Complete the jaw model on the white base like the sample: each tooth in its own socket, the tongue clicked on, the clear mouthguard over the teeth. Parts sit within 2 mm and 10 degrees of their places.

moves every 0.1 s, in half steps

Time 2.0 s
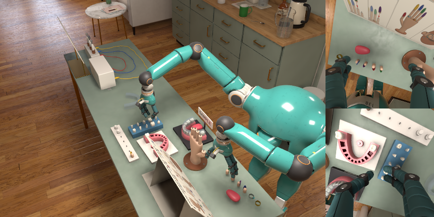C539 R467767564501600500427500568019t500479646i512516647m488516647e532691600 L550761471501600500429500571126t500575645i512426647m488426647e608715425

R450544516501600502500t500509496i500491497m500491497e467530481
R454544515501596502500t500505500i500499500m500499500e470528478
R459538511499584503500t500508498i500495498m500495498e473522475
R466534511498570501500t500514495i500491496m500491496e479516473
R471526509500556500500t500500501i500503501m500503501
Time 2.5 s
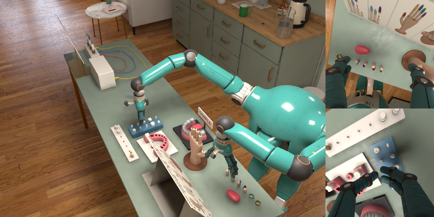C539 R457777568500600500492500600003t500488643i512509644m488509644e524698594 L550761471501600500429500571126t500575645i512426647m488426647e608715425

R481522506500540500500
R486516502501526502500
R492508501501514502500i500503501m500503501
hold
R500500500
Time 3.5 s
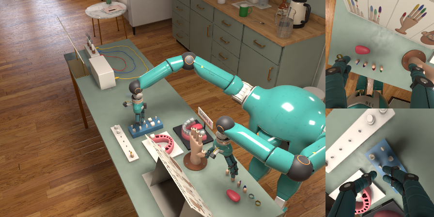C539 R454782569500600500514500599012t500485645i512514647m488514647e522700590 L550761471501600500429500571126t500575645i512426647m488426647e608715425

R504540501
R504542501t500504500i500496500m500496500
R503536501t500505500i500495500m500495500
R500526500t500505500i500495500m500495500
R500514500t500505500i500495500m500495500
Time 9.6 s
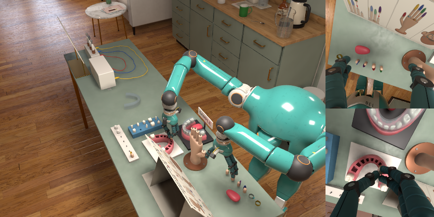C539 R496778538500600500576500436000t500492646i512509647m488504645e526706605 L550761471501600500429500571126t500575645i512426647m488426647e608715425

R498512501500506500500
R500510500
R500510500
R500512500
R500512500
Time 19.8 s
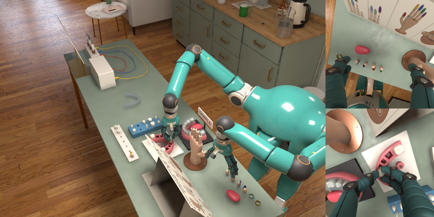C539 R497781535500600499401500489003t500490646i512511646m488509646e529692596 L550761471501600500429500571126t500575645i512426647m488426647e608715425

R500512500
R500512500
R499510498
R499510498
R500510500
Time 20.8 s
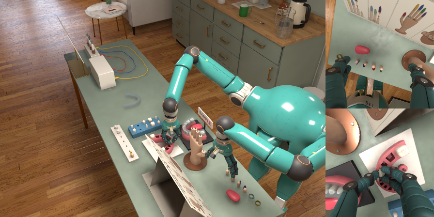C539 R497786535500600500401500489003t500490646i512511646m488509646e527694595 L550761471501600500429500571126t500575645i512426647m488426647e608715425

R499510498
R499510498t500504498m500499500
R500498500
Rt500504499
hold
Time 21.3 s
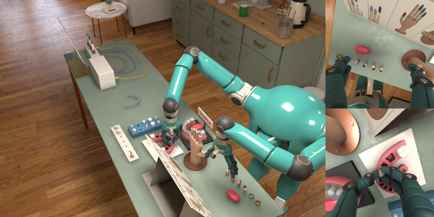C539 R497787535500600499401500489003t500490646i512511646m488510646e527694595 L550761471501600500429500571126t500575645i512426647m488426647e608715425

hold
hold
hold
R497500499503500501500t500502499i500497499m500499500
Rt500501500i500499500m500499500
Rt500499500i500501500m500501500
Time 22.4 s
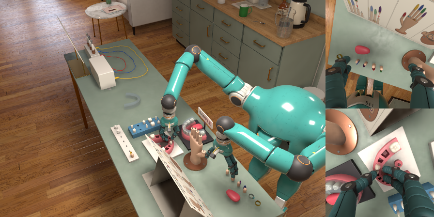C539 R493781537500600501400500501013t500485646i512515647m488514646e529693596 L551761471501600500429500571126t500575645i512426647m488426647e608715425

R411484562498586501500t500499499i500499500
R402494567500594500500e495502491
R400500570500596500500e486508481
R402500567501594502500e480514477
R406500561501590502500e476518472
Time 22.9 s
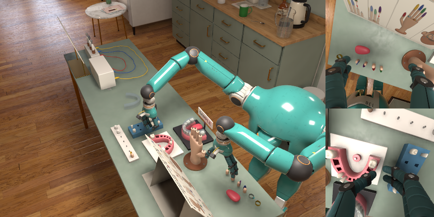C539 R468779555501600500435500576013t500484645i512514647m488514646e526695594 L550761471501600500429500571126t500575645i512426647m488426647e608715425

R411500558501586502500e473520460
R422502550501576502500e473522454
R430508545501564502500e472526446
R439512538501556502500
R449524531501546502500
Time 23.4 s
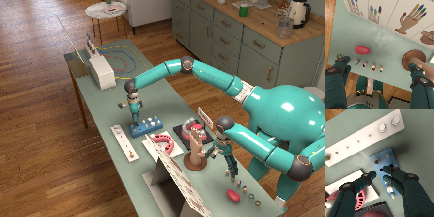C539 R448780569500600500498500600013t500484645i512514647m488514646e519702581 L550761471501600500429500571126t500575645i512426647m488426647e608715425

R463532522501534502500
R479530513500518500500e489540491
R493522504
R499512504
R500502500501500502500
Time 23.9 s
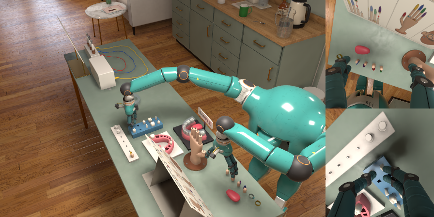C539 R443786573500600500514500599013t500484645i512514647m488514646e515711578 L550761471501600500429500571126t500575645i512426647m488426647e608715425

R500500500
hold
hold
R500512506
R501524510500502500500t500504500i500496500m500496500e495514510
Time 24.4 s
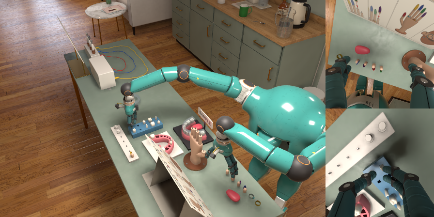C539 R443787573500600501514499599013t500484645i512514647m488514646e515711578 L550761471501600500429500571126t500575645i512426647m488426647e608715425

R500526506t500505500i500495500e497516511
R499520503t500505500i500495500m500496500e497512503
R500510500t500505500i500495500m500495500e499506503
Rt500505500i500495500
R500500500t500501500i500500499m500495500
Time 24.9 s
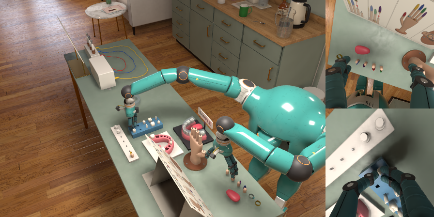C539 R443791574500600501515499599002t500490646i512509647m488508647e515713580 L550762471501600500429500571126t500575645i512426647m488426647e608715425

Rt500502499i500498499m500499500
Rt500504498i500495498m500499499
hold
Rm500499499
hold
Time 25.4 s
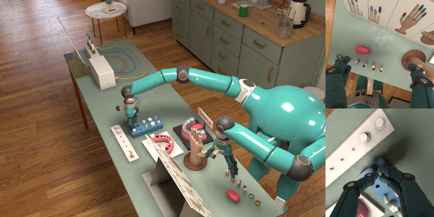C539 R443791574500600501515499599000t500491645i512509647m488506645e515713580 L550761471501600500429500571126t500575645i512426647m488426647e608715425

hold
R500480500
R502454499500498500500
R517430493500488500500e516466537
R535420485500476500500e523460560
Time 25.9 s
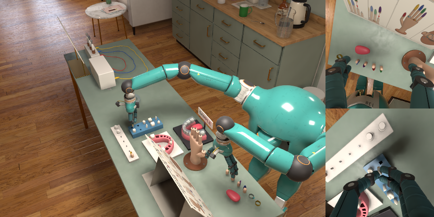C539 R444783573500600500512500599000t500491645i512509647m488506645e517709583 L550761470501600500429500571126t500575645i512426647m488426647e608715425

R557440474499458498500e530478581
R576470461501444497500e529508591
R589488451502432499500e527532590
R598496446500424500500e522548577
R606500443500420500500e514552556
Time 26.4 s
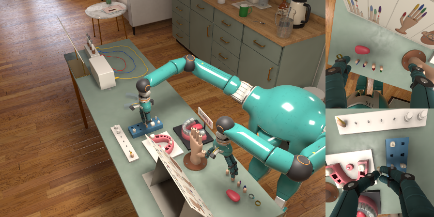C539 R467774560499600500453499588000t500492645i512509647m488506645e524712606 L550762471501600500429500571126t500575645i512426647m488426647e608715425

R607500441502418499500e510542539
R601502442501422497500
R594504451501430496500
R579506458501440496500
R565508467501452497500
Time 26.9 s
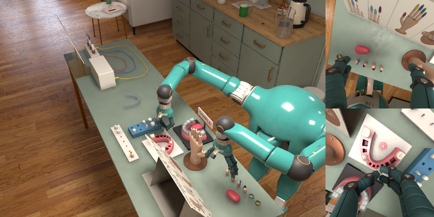C539 R491774546499600501409499542000t500492645i512509647m488506645e526720612 L550761471501600500429500571126t500575645i512426647m488426647e608715425

R545510477501466497500
R527512485499480498500
R514510491499490498500
R506506498499496498500
hold
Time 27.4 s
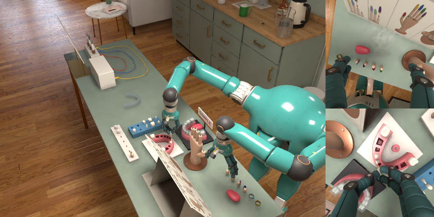C539 R497776544499600501404499528000t500492645i512509647m488506645e525719612 L550761471501600500429500571126t500575645i512426647m488426647e608715425

hold
hold
hold
R500502500500504500500
R498506501500508500500
R496510501500510500500
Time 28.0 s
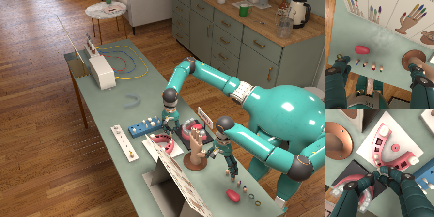C539 R496777544500600501405500532000t500492645i512509647m488506645e526719612 L550761471501600500429500571126t500575645i512426647m488426647e608715425

R496512499500512500500
R497512499500510500500
R498510501
R500510500
R500510500
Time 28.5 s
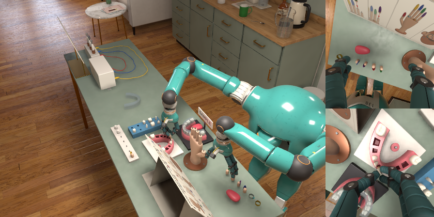C539 R496780544500600500407500537000t500492645i512509647m488506645e525719611 L550761471501600500429500571126t500575645i512426647m488426647e608715425

R500510500
R500512500
R500512500
R500510500
R501510502
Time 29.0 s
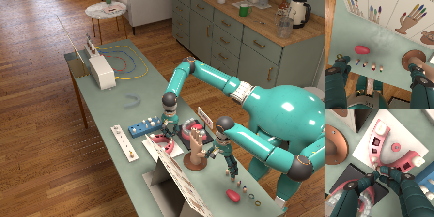C539 R496783544500600501407500537000t500492645i512509647m488506645e525719611 L550761471501600500429500571126t500575645i512426647m488426647e608715425

R501512502
R502512499
R502510499
R503510501
R501512502t500502499
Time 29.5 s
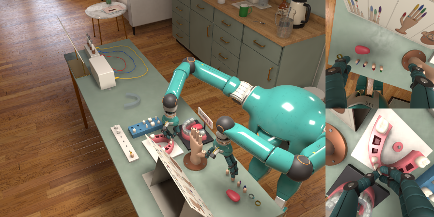C539 R497786544500600501407500537000t500492645i512508647m488506645e525719611 L550761471501600500429500571126t500575645i512426647m488426647e608715425

hold
R500500500
Rt500503499
hold
hold
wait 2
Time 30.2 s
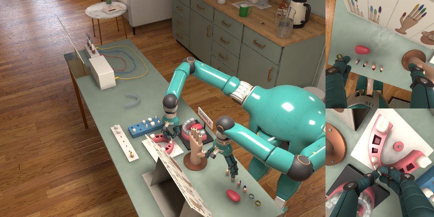C539 R497786544500600501407500537000t500491646i512508647m488506645e525719612 L550761471501600500429500571126t500575645i512426647m488426647e608715425

R498500501i500497499
Rt500502499i500499499
R498500501498502501500t500499500i500501500
Rt500498500i500502500m500502500
R499496498t500497500i500503500m500504500
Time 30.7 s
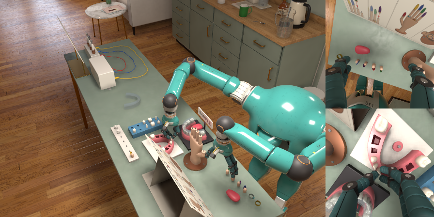C539 R496786544500600500407500538002t500489646i512509646m488506645e526720612 L550761471501600500429500571126t500575645i512426647m488426647e608715425

R498480501t500496500i500504500m500505500
R492464507500502500500t500499500i500502500m500502500
R469462533500510500500t500494500i500507500m500507501
R441472559500518500500m500507501
R422486577499522498500m500507501
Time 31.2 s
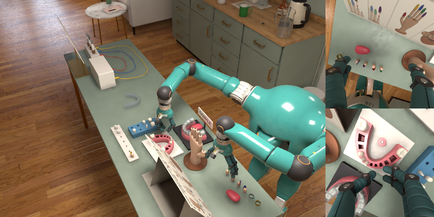C539 R487779553500600499411500546016t500482646i512516646m488515646e527725615 L550761471501600500429500571126t500575645i512426647m488426647e608715425

R412494587499526498500
R410498587502526499500
R414500584503526501500e499488496
R420506578503524501500
R430512569501522502500
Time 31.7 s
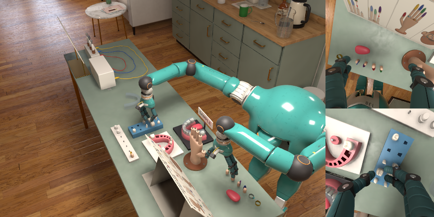C539 R465779576501600499425501566019t500481646i512517646m488517647e527726616 L550761471501600500429500571126t500575645i512426647m488426647e608715425

R446522553501516502500
R462530537501510502500
R478528517501506502500
R491522505
R498512501
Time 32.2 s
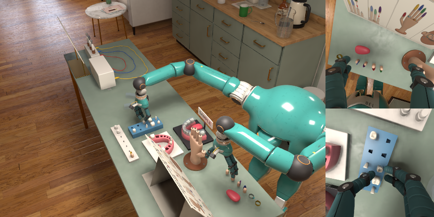C539 R458786582500600499430501571019t500481646i512517646m488517647e526723613 L550761471501600500429500571126t500575645i512426647m488426647e608715425

hold
hold
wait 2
R501516497
R501530497t500505500i500496500m500496500
R501530497t500506500m500495500
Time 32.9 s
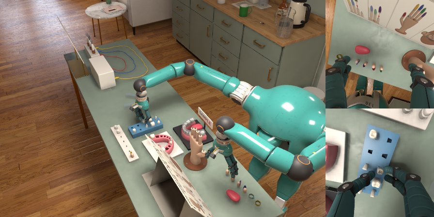C539 R459788582500600500430500571019t500481646i512517646m488517647e526724613 L550761471501600500429500571126t500575645i512426647m488426647e608715425

R499522498t500506500i500495500m500495500
R500512500t500506500i500495500m500495500
Rt500501500i500495500m500498500
Ri500495500m500500499
Rt500504498i500499499m500498499
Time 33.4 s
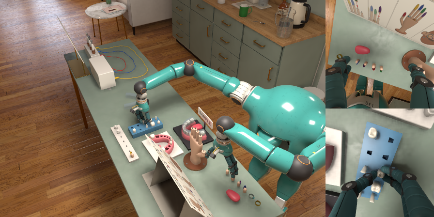C539 R459792582500600500429500571008t500487646i512511647m488513647e526724613 L550761471501600500429500571126t500575645i512426647m488426647e608715425

Rt500508497i500498498m500495498
Rt500506498i500500499m500496499
Ri500498499
hold
hold
R500480500
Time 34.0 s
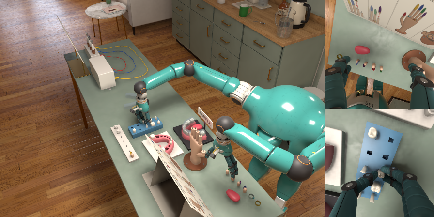C539 R459792582500600500429500571007t500488646i512511646m488513647e526724613 L550761471501600500429500571126t500575645i512426647m488426647e608715425

R501456497
R509432489500496500500
R521420472502490499500
R542438442502480499500m500495498
R561464413500472500500t500505498i500497499
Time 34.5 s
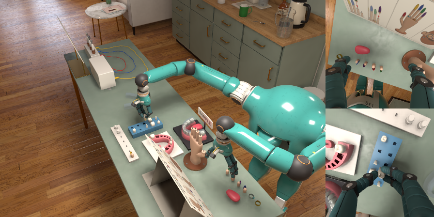C539 R463776575500600500424500565007t500488646i512511646m488513647e526723614 L550761471501600500429500571126t500575645i512426647m488426647e608715425

R571486402500468500500m500494498
R574496397500466500500
R573500399500466500500
R571502402499468498500
R564502410499470498500
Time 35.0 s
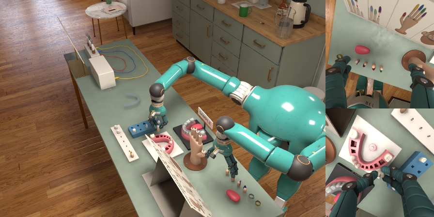C539 R482774548499600500408499539007t500488646i512511646m488513647e525717609 L550761471501600500429501571126t500575645i512426647m488426647e608715425

R555502422499474498500
R546504435499480498500
R537508451497484499500
R523510467497490499500
R511510482499494498500
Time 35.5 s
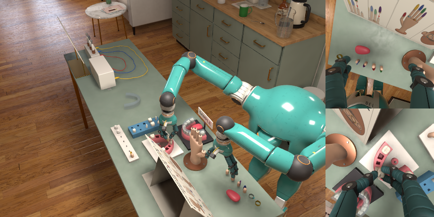C539 R494776532500600500402500522007t500488646i512511646m488513647e524704599 L550761471501600500429500571126t500575645i512426647m488426647e608715425

R504506492
R501502497
R500502500498500501500
hold
hold
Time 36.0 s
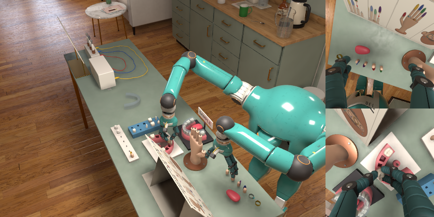C539 R494777531500600500402500521007t500488646i512511646m488513647e524703598 L550761471501600500429500571126t500575645i512426647m488426647e608715425

hold
R500502500
R502506499e497506499
R502510499
R502512499500498500500
R501510497
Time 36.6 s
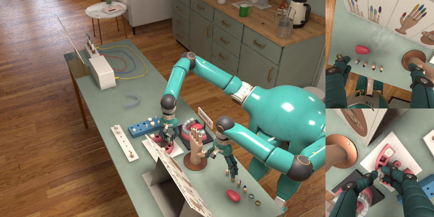C539 R494778531500600500402500521007t500488646i512511646m488513647e523704598 L550761471501600500429500571126t500575645i512426647m488426647e608715425

R502512499
R500512500
R500512500
R500510500
R500510500
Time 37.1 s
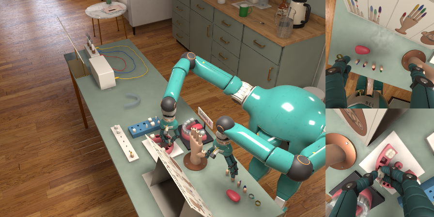C539 R495781531500600500402500520007t500488646i512511646m488513647e523704597 L550761471501600500429500571126t500575645i512426647m488426647e608715425

R500512500
R500512500
R500512500
R500512500
R498512501
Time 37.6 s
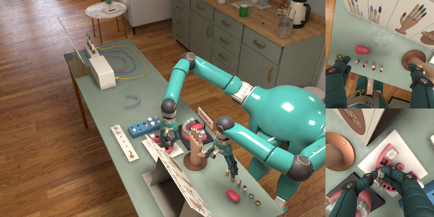C539 R495785531500600500402500520007t500488646i512511646m488513647e523703596 L550761471501600500429500571126t500575645i512426647m488426647e608715425

R497510499
R499510498
R500510500
R500508500
hold
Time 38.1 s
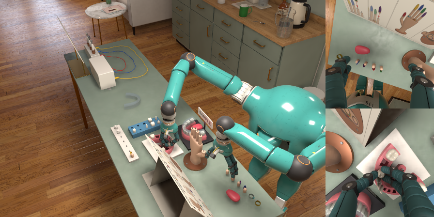C539 R494787531500600500402500520007t500488646i512511646m488513647e523703595 L550761471501600500429500571126t500575645i512426647m488426647e608715425

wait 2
Rt500503499i500499499m500497499
Rt500499500i500500501m500499500
Rt500498500i500502500m500502500
Rt500497500i500503500m500503500
Rt500497500i500504500m500504500
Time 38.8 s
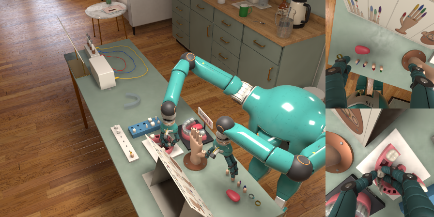C539 R494787531500600500402500520010t500486646i512512646m488514647e523703595 L550761471501600500429500571126t500575645i512426647m488426647e608715425

Rt500497500i500504500m500504500
Rt500497500m500501500
hold
hold
hold
R498488501
